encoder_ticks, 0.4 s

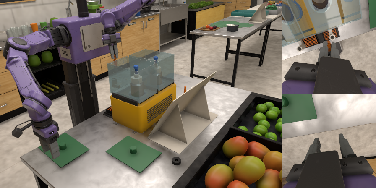R joints 105 63 44 58 -43 -79 -81, 519 -595 146, 1 0 -100, 100 0 1, 54. L joints 126 19 80 126 -53 -82 99, 329 -41 340, 26 -14 -96, -48 -88 -1, 10. Torso joints 785. Base. Camera 1238 -884 718, -58 68 -45, 77 64 -4
3241,2769,2552,2705,1556,1151,1125,54,3487,2263,2961,3476,1441,1120,3179,10,785,0,0,2048

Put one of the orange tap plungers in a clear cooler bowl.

3242,2769,2552,2706,1557,1149,1125,54,3435,2185,2914,3448,1334,1175,3218,0,785,0,0,2048
